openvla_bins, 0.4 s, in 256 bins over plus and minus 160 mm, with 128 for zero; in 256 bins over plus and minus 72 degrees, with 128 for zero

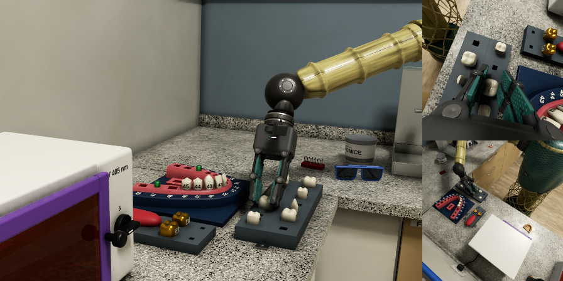R 111 113 950, -21 94 -27, -93 -11 36, 29. Base. Camera 380, 2 -97 -23

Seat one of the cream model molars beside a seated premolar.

128 115 124 128 128 128 1 128 128 128
